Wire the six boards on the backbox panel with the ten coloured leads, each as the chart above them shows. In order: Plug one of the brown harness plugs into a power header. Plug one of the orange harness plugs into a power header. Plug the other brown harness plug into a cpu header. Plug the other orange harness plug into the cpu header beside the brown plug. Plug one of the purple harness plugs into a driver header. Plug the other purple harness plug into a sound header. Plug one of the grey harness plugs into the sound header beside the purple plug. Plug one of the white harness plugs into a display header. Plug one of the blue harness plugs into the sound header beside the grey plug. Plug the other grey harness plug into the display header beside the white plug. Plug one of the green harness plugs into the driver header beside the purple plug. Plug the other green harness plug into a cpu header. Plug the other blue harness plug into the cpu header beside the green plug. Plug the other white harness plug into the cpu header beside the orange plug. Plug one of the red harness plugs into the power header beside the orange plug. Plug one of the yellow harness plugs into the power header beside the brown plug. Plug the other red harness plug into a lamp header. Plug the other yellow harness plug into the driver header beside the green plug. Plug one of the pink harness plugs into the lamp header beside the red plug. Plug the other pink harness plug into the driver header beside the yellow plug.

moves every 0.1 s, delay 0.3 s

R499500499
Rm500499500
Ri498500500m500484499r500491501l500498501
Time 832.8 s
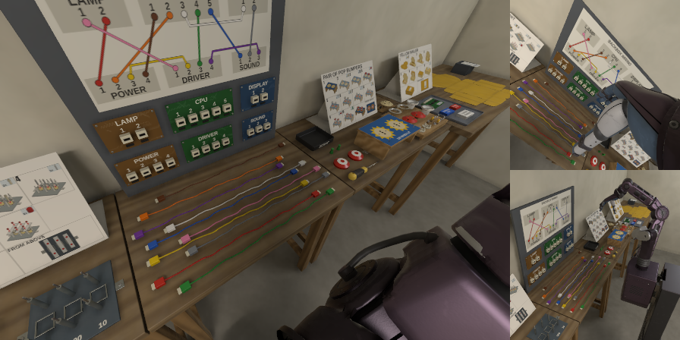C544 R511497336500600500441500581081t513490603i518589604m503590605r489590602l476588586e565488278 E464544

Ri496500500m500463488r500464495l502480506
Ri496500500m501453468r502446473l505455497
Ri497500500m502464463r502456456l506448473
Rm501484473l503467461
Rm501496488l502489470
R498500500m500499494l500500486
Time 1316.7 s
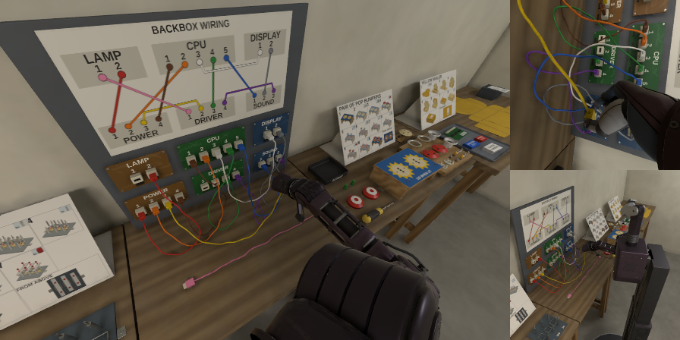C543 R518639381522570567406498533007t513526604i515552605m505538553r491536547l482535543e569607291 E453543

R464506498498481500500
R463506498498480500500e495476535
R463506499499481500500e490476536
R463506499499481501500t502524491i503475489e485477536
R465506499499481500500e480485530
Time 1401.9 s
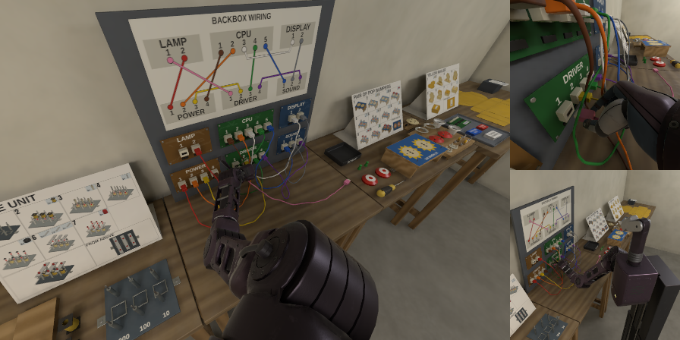C543 R482651415468572561588498548008t513525604i514552605m506538553r491536547l482535542e480613309 E435543

hold
hold
hold
R501499498
hold
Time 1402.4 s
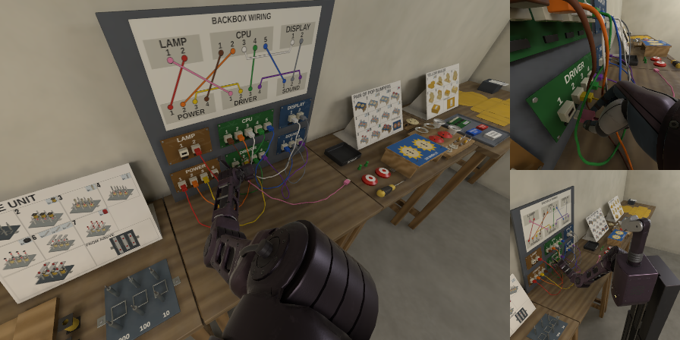C543 R482651415468572561588498548008t513524604i513552606m506537553r491536547l482535542e480613309 E435543

R501499499
hold
hold
R498499501502503501500
R496498502504506502500
R496498502
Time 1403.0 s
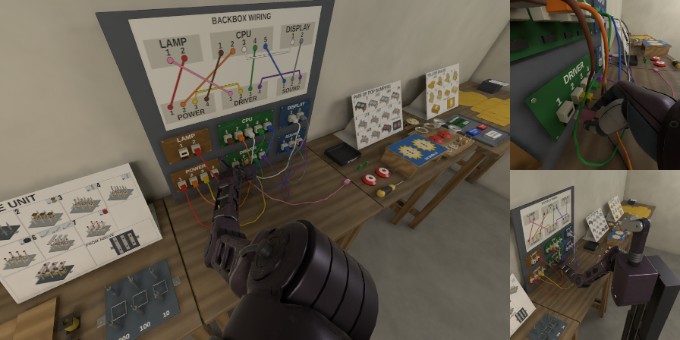C543 R483651415468572561588498548008t513524604i513552606m506537553r491536547l482535542e480613309 E435543

R497499502501502501500
R498499502
R499499502
R499499501501499501500
R499500501502499501500
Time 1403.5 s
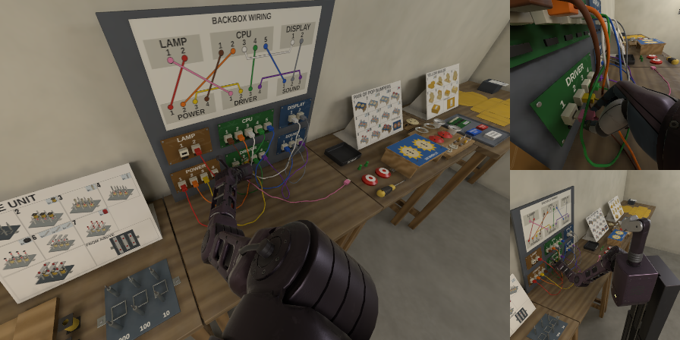C543 R481651417470569566591499542008t513524604i513552606m506537553r491536547l482535542e478611311 E435543

R499499501499500500500t502514496i503486495
R498498501496500499500t502516495i503483494
R498498501498500500500t503519494i504481493
R498500501501500501500t503521493i503479491
Rt504523491i503476489
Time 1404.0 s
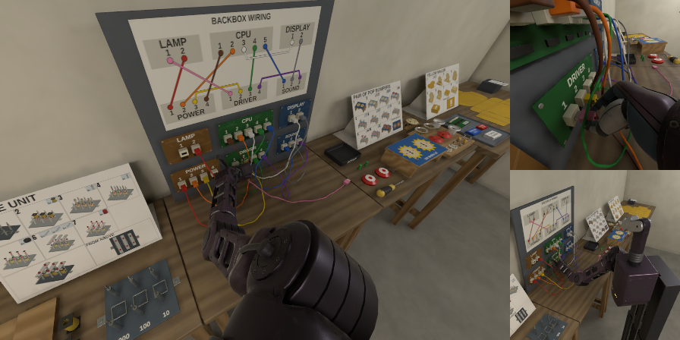C543 R481650418470570564590500543008t511525604i514552606m506537553r491536547l482535542e478611312 E435543

R498500501t504525490i500474487
R498500501500500500500
Ri505474488
hold
hold
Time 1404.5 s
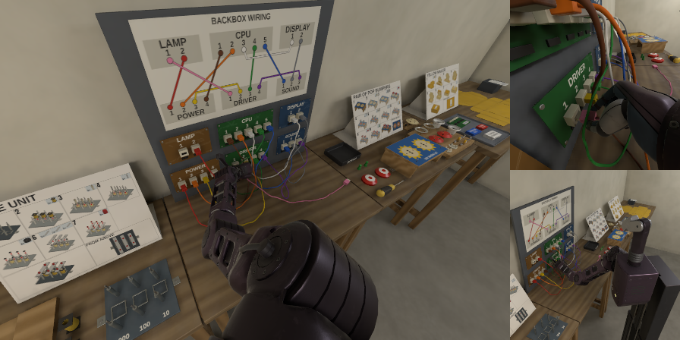C543 R480651418469570565591500542007t510526604i513552605m506537553r491536547l482535542e478610313 E435543

hold
R499501500503501501500t506529487i506470485
R498502500505502501500t507532485i507468482
R497500500501502500500i507467482
R497498501496501498500t508532484
R497497502494500497500t508533484
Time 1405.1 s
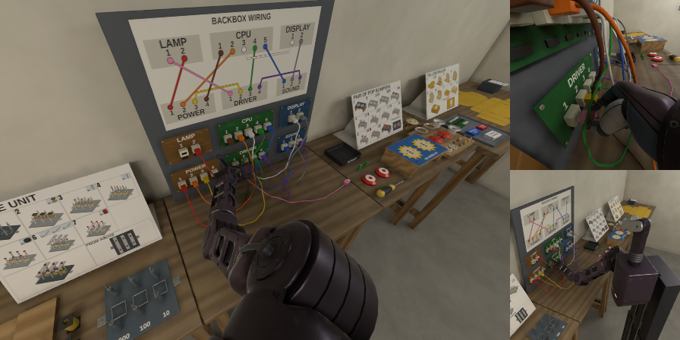C543 R480651418470567568591500541006t509526604i513552606m506537553r491536547l482535542e479611312 E435543

R497497502495500498500
R497499501500500501500
R498503501506500504500
R498505500509500505500i507466481
R497505500508500505500
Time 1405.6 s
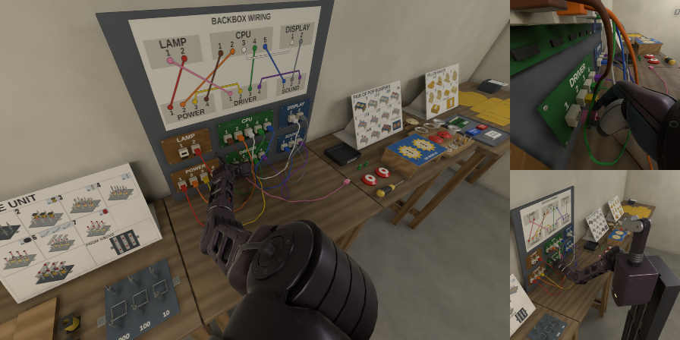C543 R480650419472571564592500540006t508527604i513552606m506537553r491536547l482535542e477609314 E435543

R496501502500500501500
R496496503492500496500
R495493503489500493500
R495494504490501494500
R496499503497501499500
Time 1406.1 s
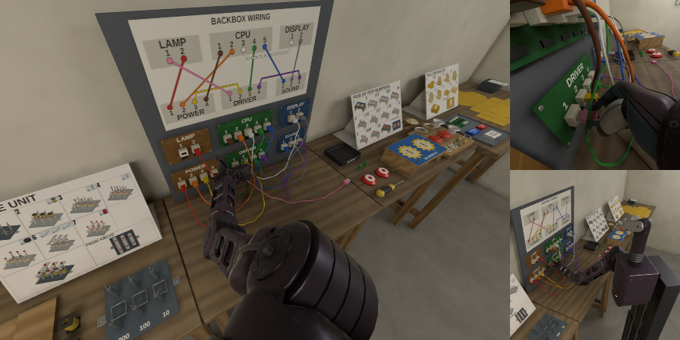C543 R480651419470568567592502539005t508527604i513552606m506537553r491536547l482535542e478610314 E435543

R497503502506500504500
R497504502
R496502502503499502500
hold
hold
